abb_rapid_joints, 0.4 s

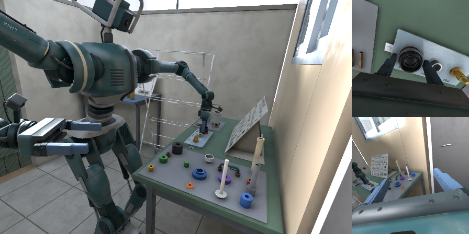R joints -2 125 -67 129 69 72 4, 320 -362 264, 82 57 -4, 57 -82 0, 110. L joints 92 76 -120 103 84 -62 35, 388 417 42, 1 -1 -100, 13 -99 1, 65. Torso joints 405. Base. Camera 666 -632 458, -40 86 -31, 90 44 7
T_ROB_R: MoveAbsJ [-2.3,125.3,-66.8,129.3,68.6,71.6,4.0], vmax, fine, tool0;
T_ROB_R: g_MoveTo 110.0;
T_ROB_L: MoveAbsJ [92.2,76.2,-120.0,102.6,84.4,-61.7,35.2], vmax, fine, tool0;
T_ROB_L: g_MoveTo 65.1;
Set_torso [405.1];
Set_base [0.0,0.0,0.0];

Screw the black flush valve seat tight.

T_ROB_R: MoveAbsJ [-2.3,125.3,-66.8,129.2,68.5,71.6,3.9], vmax, fine, tool0;
T_ROB_L: MoveAbsJ [89.6,76.4,-116.9,102.3,84.4,-62.5,86.9], vmax, fine, tool0;
